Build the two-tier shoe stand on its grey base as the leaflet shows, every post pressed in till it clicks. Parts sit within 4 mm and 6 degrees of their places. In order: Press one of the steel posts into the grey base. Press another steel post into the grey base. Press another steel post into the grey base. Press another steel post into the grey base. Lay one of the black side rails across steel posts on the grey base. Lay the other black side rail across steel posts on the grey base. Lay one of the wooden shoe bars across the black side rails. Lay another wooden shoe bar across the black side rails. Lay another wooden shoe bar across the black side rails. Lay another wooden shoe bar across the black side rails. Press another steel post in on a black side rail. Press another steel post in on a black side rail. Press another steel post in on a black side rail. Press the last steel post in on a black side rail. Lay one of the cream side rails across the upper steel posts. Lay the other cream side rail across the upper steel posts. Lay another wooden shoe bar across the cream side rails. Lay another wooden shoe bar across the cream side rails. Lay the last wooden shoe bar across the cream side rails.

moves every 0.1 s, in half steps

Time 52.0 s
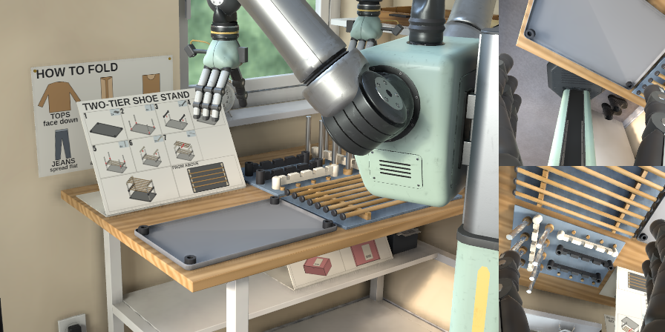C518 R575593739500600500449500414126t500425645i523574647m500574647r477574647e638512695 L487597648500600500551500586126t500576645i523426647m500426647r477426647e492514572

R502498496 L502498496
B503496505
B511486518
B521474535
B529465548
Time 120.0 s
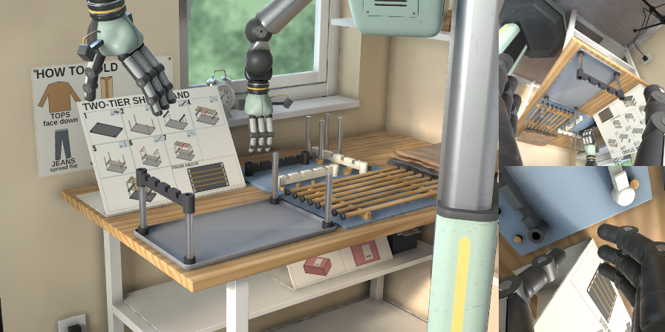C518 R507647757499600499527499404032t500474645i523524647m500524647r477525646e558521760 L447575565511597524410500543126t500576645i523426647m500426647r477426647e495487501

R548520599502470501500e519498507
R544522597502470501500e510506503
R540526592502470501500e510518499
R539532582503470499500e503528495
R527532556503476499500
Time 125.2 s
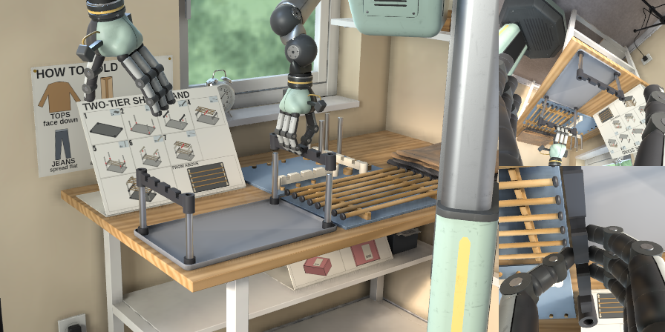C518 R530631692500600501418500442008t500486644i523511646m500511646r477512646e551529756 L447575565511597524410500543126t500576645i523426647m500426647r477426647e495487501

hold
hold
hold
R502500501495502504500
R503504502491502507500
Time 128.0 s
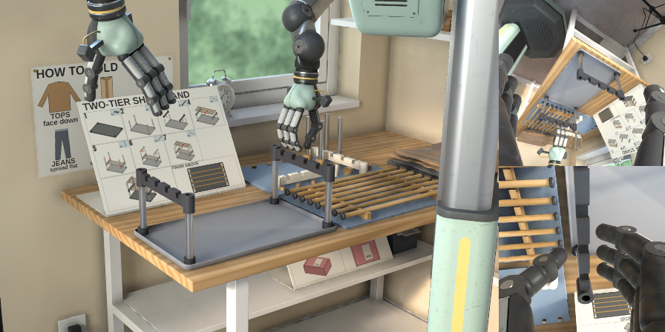C518 R531629695494599492423490437030t500475645i523523647m500523647r477523646e565526761 L447575565511597524410500543126t500576645i523426647m500426647r477426647e495487501

R526500546492466502500
R529510553492464502500
R531518556493464500500
R533520557493464500500
R532522559492464502500
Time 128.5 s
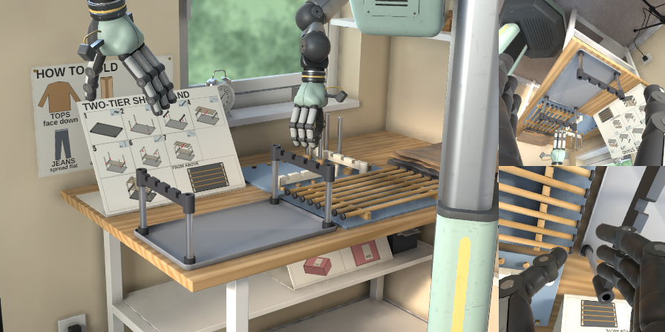C518 R539632708497599483447484417030t500475645i523523647m500523647r477523646e585520765 L447575565511597524410500543126t500576645i523426647m500426647r477426647e495487501

R532522559493464503500
R532522559493464503500
R532522559492464502500
R532522559492464502500
R532522559493464503500
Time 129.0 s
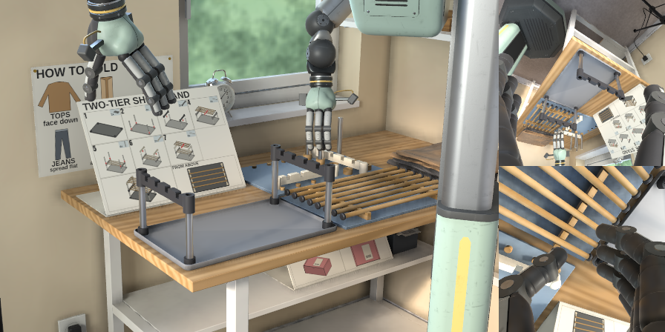C518 R548638724502597476478477405030t500475645i523523647m500523647r477523646e595516764 L447575565511597524410500543126t500576645i523426647m500426647r477426647e495487501

R533522557495462501500
R533522557493464500500
R531522556492464502500
R531522556493464503500
R531524554495464501500e480504502
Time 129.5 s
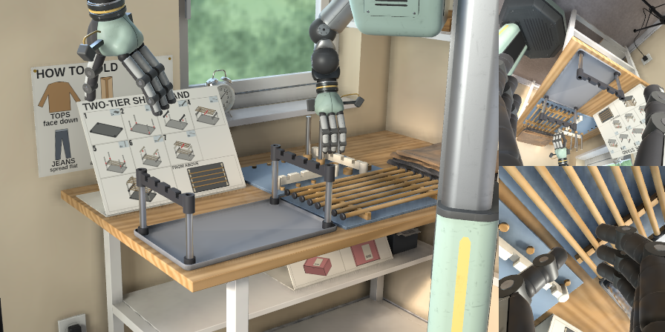C518 R556644740509595471511470405030t500475645i523523647m500523647r477523646e595516764 L447575565511597524410500543126t500576645i523426647m500426647r477426647e495487501

R529528548495464501500
R524532542493464503500
R525538532493464500500
R520542521495466501500
R516544512495468501500
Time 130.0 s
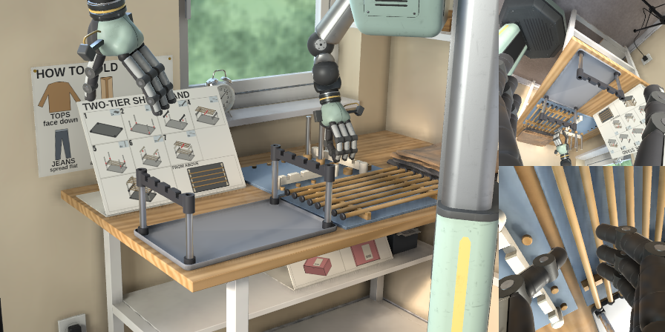C518 R563654750518593469542464416030t500475645i523523647m500523647r477523646e587521764 L447575565511597524410500543126t500576645i523426647m500426647r477426647e495487501

R511536504495476501500
R505524499497484501500
R504512498500492500500
hold
hold
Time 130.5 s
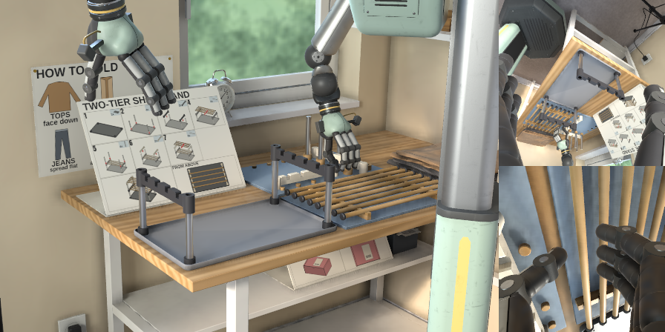C518 R565660751522593469553462424030t500475645i523523647m500523647r477523646e582526763 L447575565511597524410500543126t500576645i523426647m500426647r477426647e495487501

R501498498
R501502498t500502500i500498500m500498500r500499500
R504516493502500501500t500506500i500495500m500495500r500495500
R508530486i500495500
R511532486t500506500i500495500m500495500r500495500
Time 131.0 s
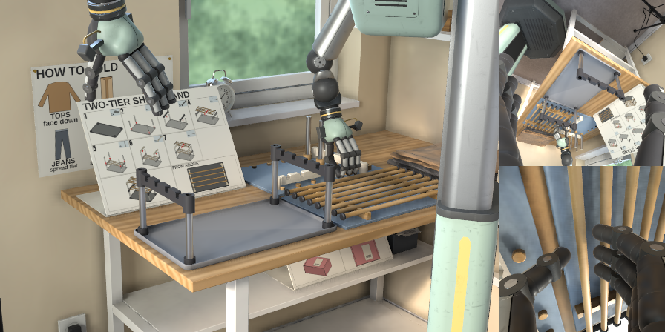C518 R566665749522593470553463424021t500480645i523519647m500519647r477519646e580528763 L447575565511597524410500543126t500576645i523426647m500426647r477426647e495487501

R509526489t500506500i500495500m500495500r500495500
R506514494t500506500i500495500m500495500r500495500
Rt500506500i500495500m500495500r500495500
Rt500506500i500495500m500495500r500495500
Rt500503500i500495500m500495500r500495500
